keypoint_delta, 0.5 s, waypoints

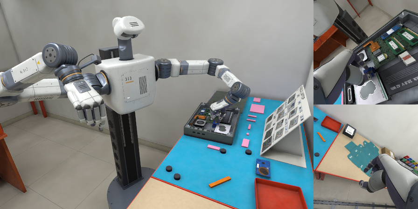R -194 291 518, 0 100 0, 73 0 -68, 15, tips 15 25 125, 15 68 125, 6 43 74, -10 41 66, -22 39 60. L 312 562 996, 0 100 1, 91 1 -42, 6, tips 15 -32 125, 15 -61 126, 7 -45 63, -10 -42 56, -22 -42 51. Base. Camera 628, -2 41 91, 100 5 0

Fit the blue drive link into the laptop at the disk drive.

R500501500497499502504499496t500501500i500500500m500500500r500500500l500500500 L500512500494500503506500497t502486496i502513496m500500500r500501501l500500500 B500500500
